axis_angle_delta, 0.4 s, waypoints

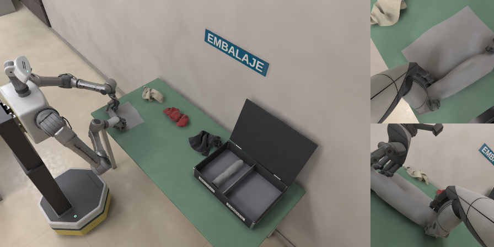R 526 -104 28, 42 -3 -91, 90 -9 42, 33, tips 14 24 135, 25 73 136, 7 74 136, -11 68 132. L 552 87 33, -68 4 -73, -73 5 68, 33, tips 15 -26 134, 25 -76 135, 7 -76 135, -12 -70 132. Base. Camera -89 -1423 1603, 47 47 -75, 73 -69 2

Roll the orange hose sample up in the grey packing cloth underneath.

right position: 0.0 0.0 -0.1; rotation: -0.39 0.72 0.57 0.1; gripper: 1.7; thumb: 0.3 2.7 -0.7; index: -0.2 -1.7 -0.5; middle: -0.1 -0.9 -0.3; ring: 0.0 -0.5 -0.1
left position: 0.0 0.0 -0.1; rotation: -0.24 0.95 -0.18 0.3; gripper: 0.8; thumb: 0.1 -1.8 -0.4; index: -0.1 1.2 -0.3; middle: -0.1 0.6 -0.2; ring: 0.0 0.1 0.0
base: 0.0 0.0 0.0
